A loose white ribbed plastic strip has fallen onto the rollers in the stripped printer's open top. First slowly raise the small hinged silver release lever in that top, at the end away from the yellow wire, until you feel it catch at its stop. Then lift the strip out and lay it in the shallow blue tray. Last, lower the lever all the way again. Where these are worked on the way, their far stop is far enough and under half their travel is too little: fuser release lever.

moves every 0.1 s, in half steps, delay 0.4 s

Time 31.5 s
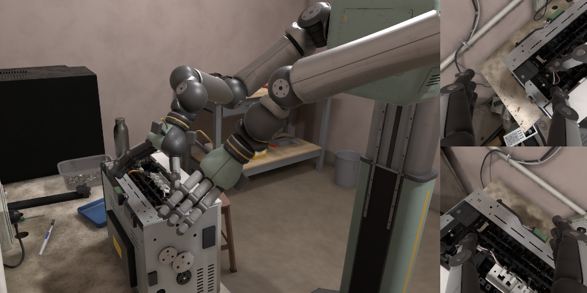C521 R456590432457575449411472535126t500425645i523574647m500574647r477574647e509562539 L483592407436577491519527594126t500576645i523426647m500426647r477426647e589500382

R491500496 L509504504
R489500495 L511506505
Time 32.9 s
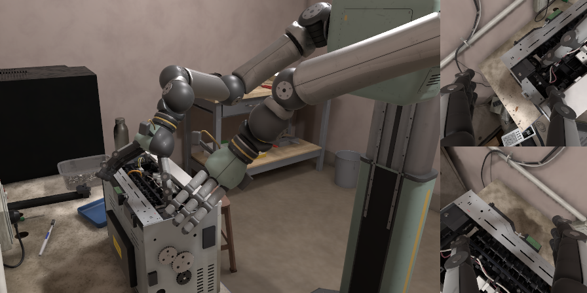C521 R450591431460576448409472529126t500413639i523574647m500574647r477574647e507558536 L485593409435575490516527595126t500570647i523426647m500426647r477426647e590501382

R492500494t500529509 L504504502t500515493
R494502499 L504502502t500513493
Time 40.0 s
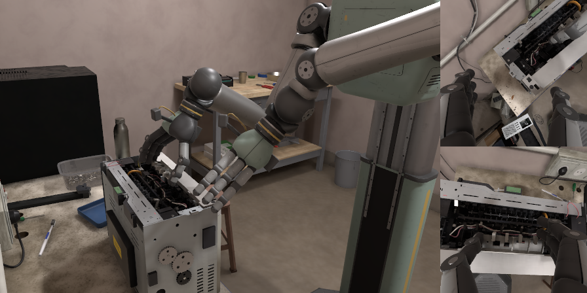C521 R462588453452585478438485577092t500439645i523549647m500548647r477560646e539580518 L498586416436576490519528594126t500576645i523426647m500426647r477426647e596495378

R453420559501510498500t500504501e457468492
R444430568500512500500t500505501r500491501e452464494
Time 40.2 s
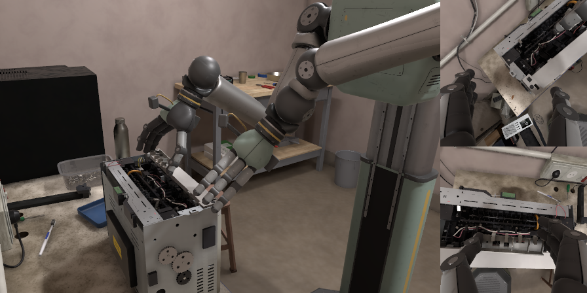C521 R460581455452585480440485579094t500438645i523550647m500550647r477560646e540578513 L498586415436576490519528594126t500576645i523426647m500426647r477426647e596495378

R437442574500512500500t500507501i500499500m500499500r500490501
R434458579501512498500t500508501i500498500m500498500
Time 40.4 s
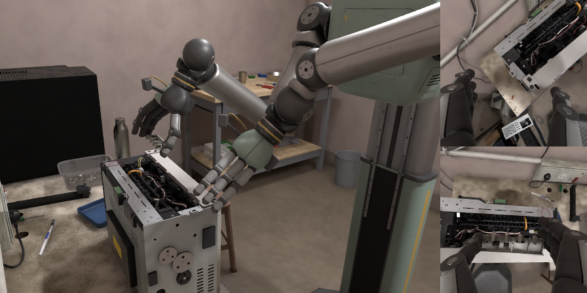C521 R457571459452586481443486581094t500438644i523550647m500550647r477560646e539575508 L498586415436576491519528594126t500576645i523426647m500426647r477426647e596495378

R434472581501510498500
R432490585500510500500r500491501
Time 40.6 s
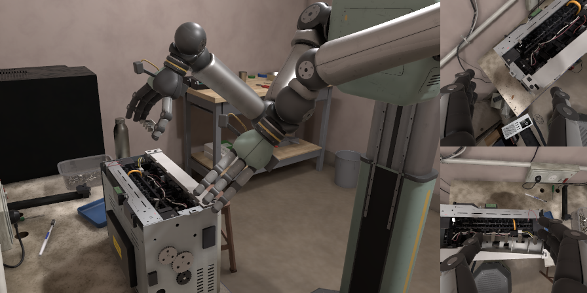C521 R451563466452586483446486583094t500438644i523550647m500550647r477560646e535572507 L498586416436576491519528594126t500576645i523426647m500426647r477426647e596495378

R432506585500512500500t500506501e455486542
R435524582501512498500t500505501i500501500m500501500r500492501
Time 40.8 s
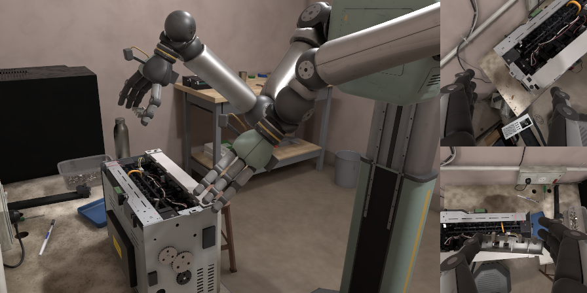C521 R444557474452586485449487585094t500438644i523550647m500550647r477559646e530568507 L498586416436576490519528594126t500576645i523426647m500426647r477426647e596495378

R438540577501510498500t500504501
R443558570500510500500i500502500m500502500r500493501
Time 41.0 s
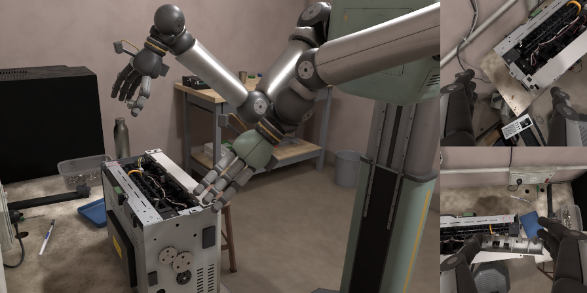C521 R437555483453587487452487587093t500438644i523549647m500549647r477559646e525565509 L498586416436576490519528594126t500576645i523426647m500426647r477426647e596495378

R450570562498510499500t500504501
R458582553498510499500t500504501
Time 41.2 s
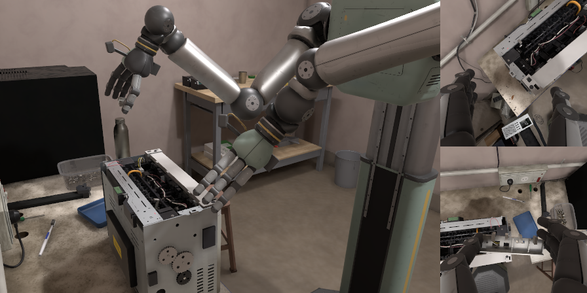C521 R429557493452587489456488589092t500438644i523549647m500549647r477560646e520564513 L498586416436576490519528594126t500576645i523426647m500426647r477426647e596495378

R467588544500512500500
R473598538501512498500t500506501i500499500r500491501
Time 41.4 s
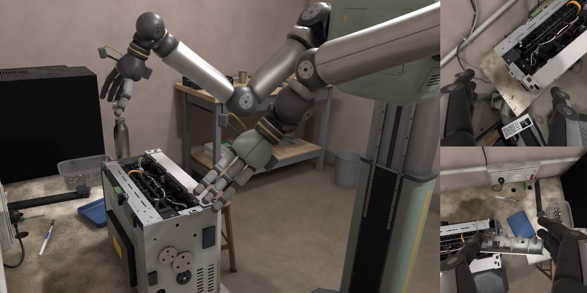C521 R422562501453588491460488591093t500438644i523549647m500549647r477560646e517564520 L498586416436576490519528594126t500576645i523426647m500426647r477426647e596495378

R479600530498510499500t500507501m500499500
R485604522498510499500t500508501e501508561
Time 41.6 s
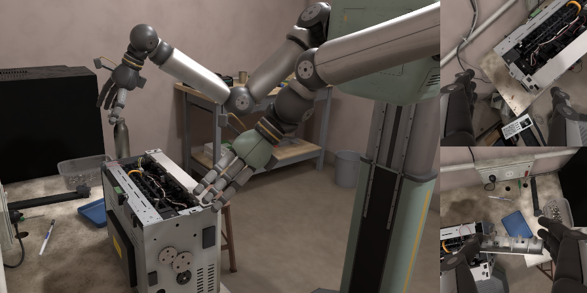C521 R417570507453588492463489592094t500438644i523550647m500550647r477560646e515565527 L498586416436576490519528594126t500576645i523426647m500426647r477426647e596495378

R489606517500510500500i500499500m500498500r500490501
R494604513500510500500r500491501
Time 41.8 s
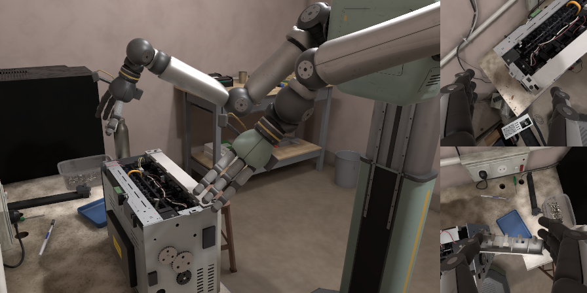C521 R413581512453588495467488594095t500438644i523550647m500550647r477560646e515568535 L498586416436576490519528594126t500576645i523426647m500426647r477426647e596495378

R497606510498508499500m500499500
R500606504498504499500t500506501r500492501
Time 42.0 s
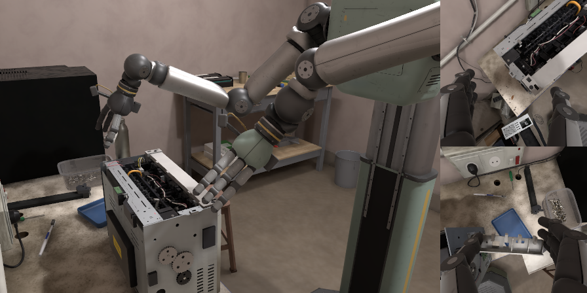C521 R411593515454589496471489595094t500438644i523550647m500550647r477559646e516570542 L498586416436576490519528594126t500576645i523426647m500426647r477426647e596495378

R501606503500502500500t500505501m500501500
R502592501t500504501i500501500e495494506
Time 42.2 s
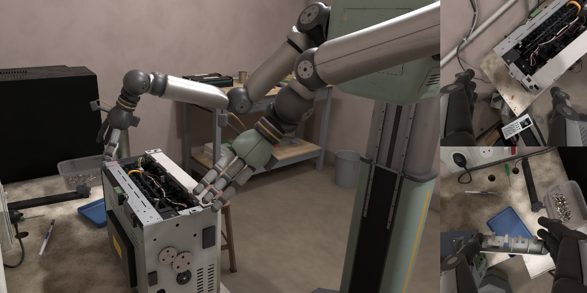C521 R409604517454589498475489596093t500438644i523550647m500549647r477559646e516570548 L498586416436576490519528594126t500576645i523426647m500426647r477426647e596495378

R502570501m500502500r500493501
R504550500t500504501
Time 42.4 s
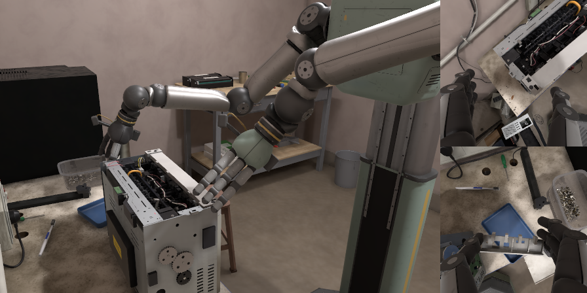C521 R409613518455589499477490597092t500439644i523549647m500549647r477560646e517571551 L498586416436576490519528594126t500576645i523426647m500426647r477426647e596495378

R505530498t500504501i500501500
R505512498t500505501
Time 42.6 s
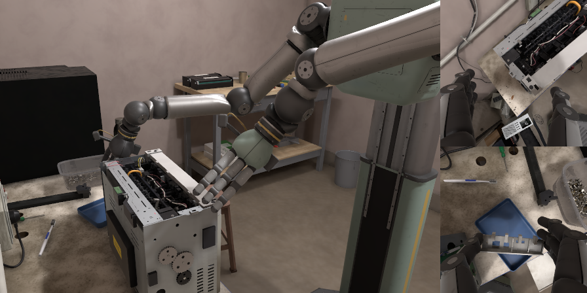C521 R408628518455589499478490597093t500438644i523549647m500549647r477560646e517571552 L498586416436576490519528594126t500576645i523426647m500426647r477426647e596495378

Rt500506501i500499500m500499500r500491501
Rt500508501
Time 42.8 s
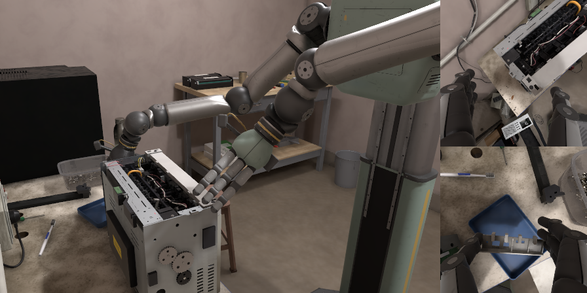C521 R408635519455589499478490597094t500438644i523550647m500550647r477560646e517571553 L498586416436576490519528594126t500576645i523426647m500426647r477426647e596495378

Ri500498500m500498500r500490501
Rt500508501
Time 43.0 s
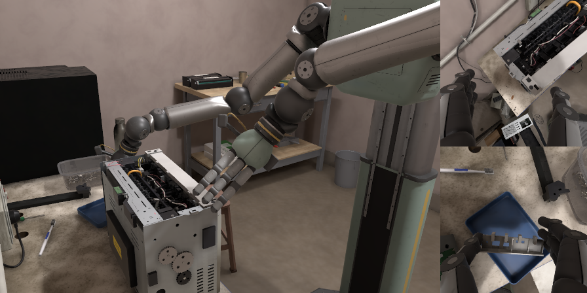C521 R408638519455589499478490597095t500438645i523550647m500550647r477560646e517571552 L498586416436576490519528594126t500576645i523426647m500426647r477426647e596495378

Rt500507501r500491501
Rt500506501i500501500
Rt500505501m500501500r500492501
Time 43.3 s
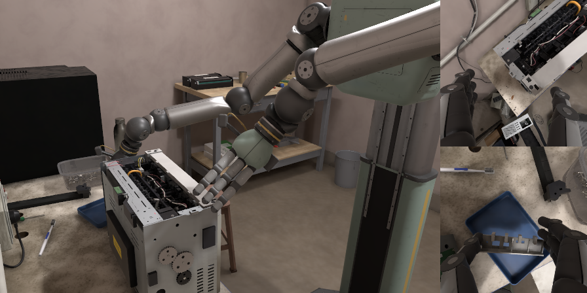C521 R408638518455589499478490597093t500439645i523549647m500549647r477560646e517571552 L498586416436576490519528594126t500576645i523426647m500426647r477426647e596495378

R503496499t500504501
Ri500501500m500502500r500493501
R503496499t500504501i500501500
Rt500504501
hold
Rt500506501m500499500r500491501
R504514497500502500500t500508501i500499500
R503544495500508500500m500498500r500490501
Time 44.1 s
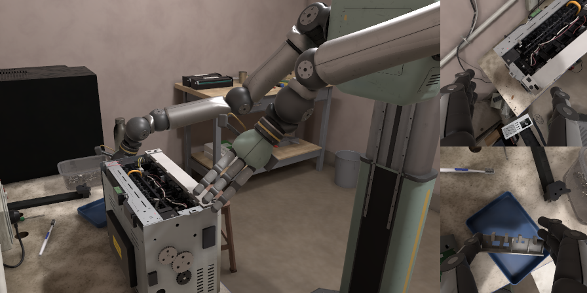C521 R408638518455589499478490597095t500438645i523550647m500550647r477560646e517571552 L498586416436576490519528594126t500576645i523426647m500426647r477426647e596495378

R503558495499510502500
R504552497501506503500r500491501
R503536499t500506501
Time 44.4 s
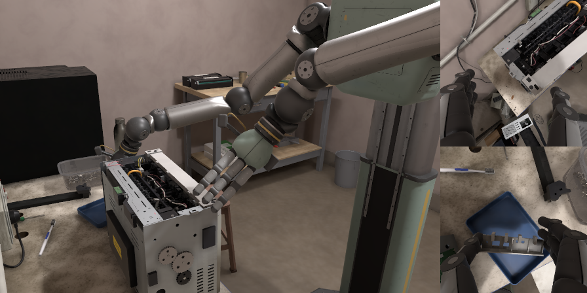C521 R408638518455589499478490597095t500438645i523550647m500550647r477560646e517571552 L498586416436576490519528594126t500576645i523426647m500426647r477426647e596495378

R504522502m500501500r500492501
R504510502t500505501
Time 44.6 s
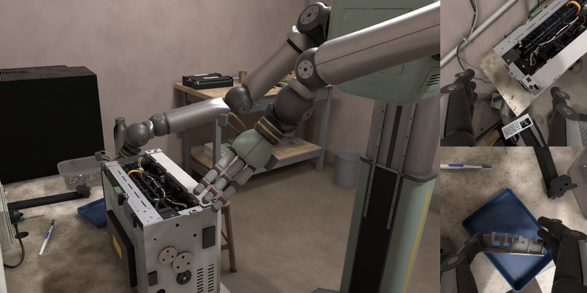C521 R408645517455589501481490598093t500438645i523550647m500549647r477560646e516570550 L498586416436576490519528594126t500576645i523426647m500426647r477426647e596495378

R504506500t500504501i500501500
R504504500m500501500r500493501
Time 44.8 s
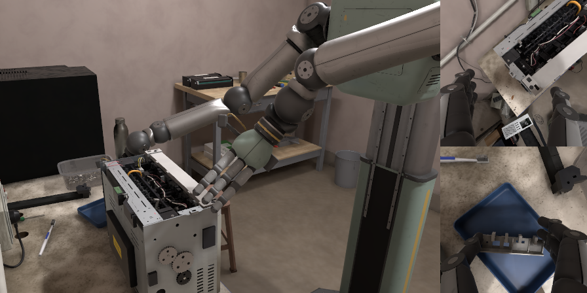C521 R408650517454589502483489598092t500439645i523549647m500549647r477560645e516570547 L498586416436576490519528594126t500576645i523426647m500426647r477426647e596495378

Rm500501500
hold
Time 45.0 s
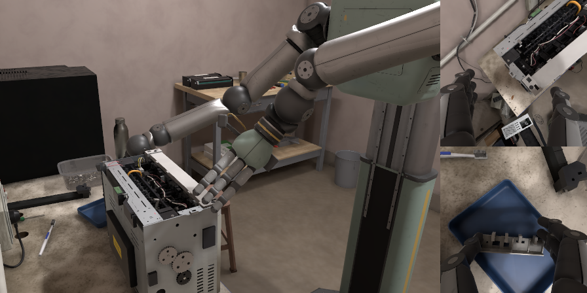C521 R408652517454589502483489598093t500438645i523549647m500549647r477560645e515569546 L498586416436576490519528594126t500576645i523426647m500426647r477426647e596495378

hold
Rt500505501r500492501
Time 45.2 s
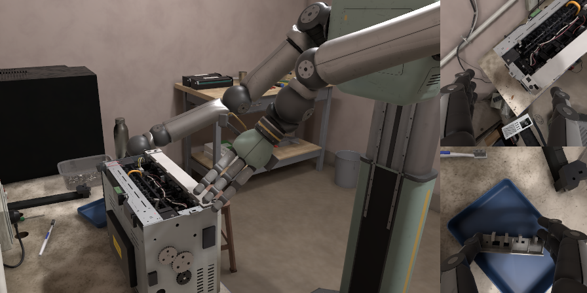C521 R408652517454589501483490598093t500438645i523550647m500549647r477560645e514568545 L498585416436576490519528594126t500576645i523426647m500426647r477426647e596495378

Rt500503501r500496501
R504498500t500499500r500500501
R504496500r500501500
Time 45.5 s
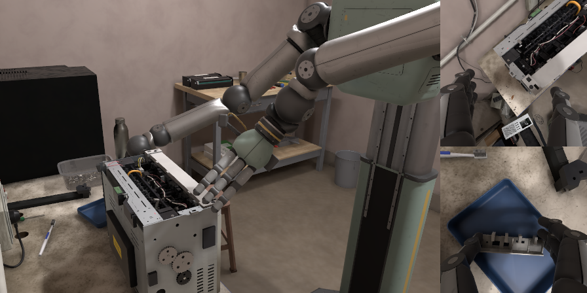C521 R408652517454589501483490598094t500438645i523550647m500550647r477560645e514568545 L498586416436576490519528594126t500576645i523426647m500426647r477426647e596495378

Rt500499500i500501500m500501500
R506494501t500499500i500502500m500502500r500501500
R506492501t500498500i500503500m500503500r500501500
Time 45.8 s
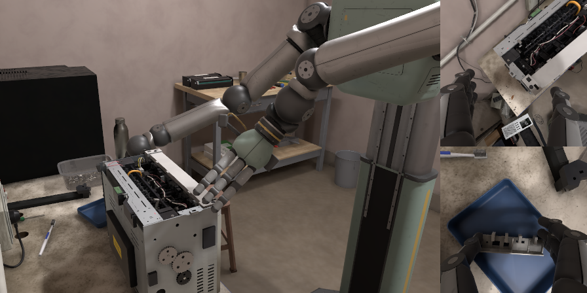C521 R408652517454589501483490598094t500438645i523550647m500550647r477560645e514568545 L498586416436576490519528594126t500576645i523426647m500426647r477426647e596495378

R504484500t500494500i500506500m500506500r500505500
R503470499t500494500i500512500m500512500r500506500
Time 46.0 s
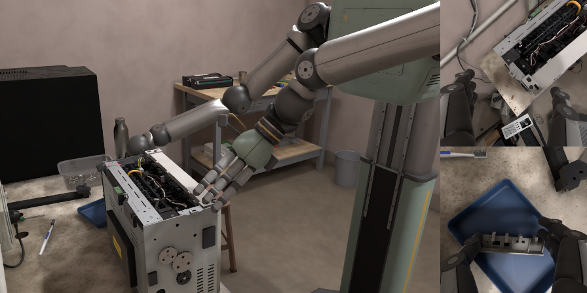C521 R408652517454589501483490598095t500438645i523550647m500550647r477561646e514568545 L498586416436576490519528594126t500576645i523426647m500426647r477426647e596495378

R502452501t500493500i500514500m500514500r500508501
R502432501t500493500i500513500m500513500r500507501e501502521
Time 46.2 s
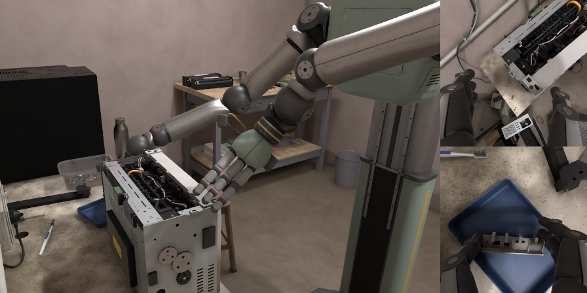C521 R408652517454589501483490598096t500437645i523551647m500551647r477562646e515569546 L498586416436576490519528594126t500576645i523426647m500426647r477426647e596495378

R504416500t500493500i500510500m500510500r500506501e499500520
R503400499i500508499m500508499e498498513
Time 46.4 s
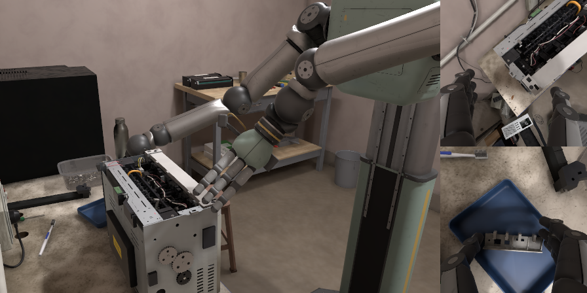C521 R408651517454589501483489598100t500435645i523553647m500553647r477563646e515569546 L498586416436576490519528594126t500576645i523426647m500426647r477426647e596495378

R504392500
R504390497i500503500m500503500
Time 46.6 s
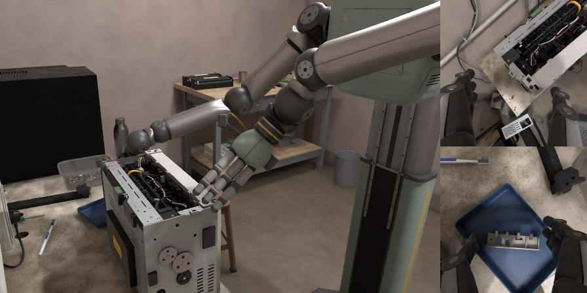C521 R408646517454589502483489598113t500431645i523561647m500561647r477568646e516570548 L498586416436576490519528594126t500576645i523426647m500426647r477426647e596495378

R504390495500496500500
R504390493499488502500
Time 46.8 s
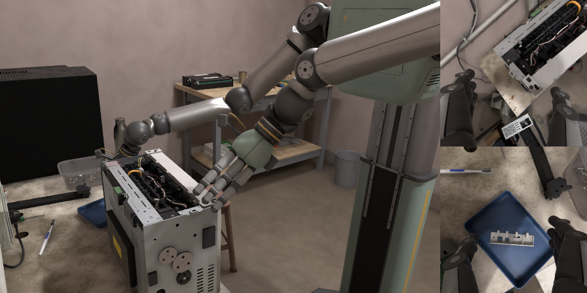C521 R408640517454589502483489598122t500428645i523567647m500567647r477572646e517571551 L498586416436576490519528594126t500576645i523426647m500426647r477426647e596495378

R507390490500482504500
R509390487502480505500
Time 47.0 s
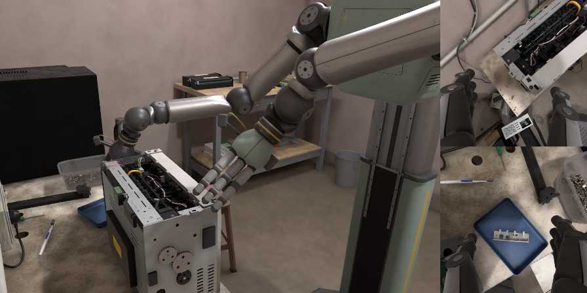C521 R408626517454589502483489598126t500424645i523572646m500572646r477575646e518571553 L498586416436576490519528594126t500576645i523426647m500426647r477426647e596495378

R511392481501478507500
R513392478499476506500
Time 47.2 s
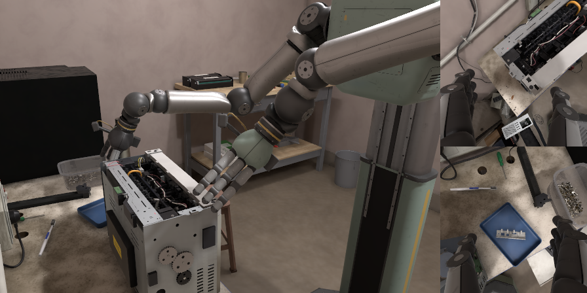C521 R409615517454589501482489598126t500424645i523574646m500574646r477574647e517571551 L498586416436576490519528594126t500576645i523426647m500426647r477426647e596495378

R517396470500476504500
R520398463499478506500e482468436
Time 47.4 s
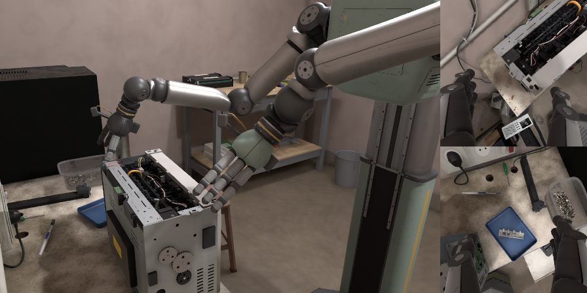C521 R409606516453588498477489597126t500424645i523574647m500574647r477574647e517571549 L498586416436576490519528594126t500576645i523426647m500426647r477426647e596495378

R525404454501478507500e486466433
R527408444501478507500
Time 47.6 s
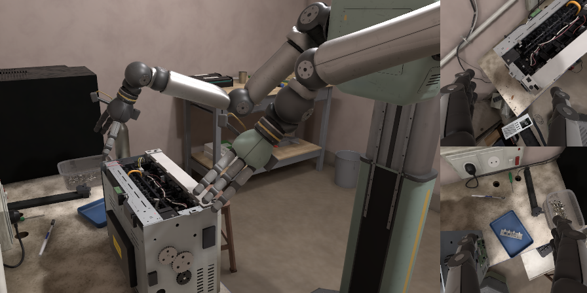C521 R410591514450587494468488594126t500424645i523574647m500574647r477574647e517571544 L498586416436576490519528594126t500576645i523426647m500426647r477426647e596495378

R532420435500478504500
R539430425500478504500
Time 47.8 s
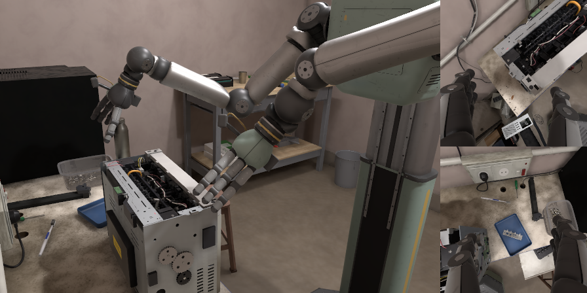C521 R411580511449586489460488591126t500424645i523574647m500574647r477574647e516569537 L498586416436576490519528594126t500576645i523426647m500426647r477426647e596495378

R542448418499478506500
R544462410499476506500
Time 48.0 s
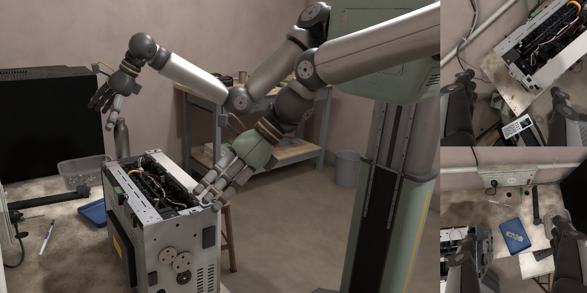C521 R413570506448584485453486587126t500424645i523574647m500574647r477574647e515565529 L498586416436576490519528594126t500576645i523426647m500426647r477426647e596495378

R545480408501478507500
R547492405501478507500
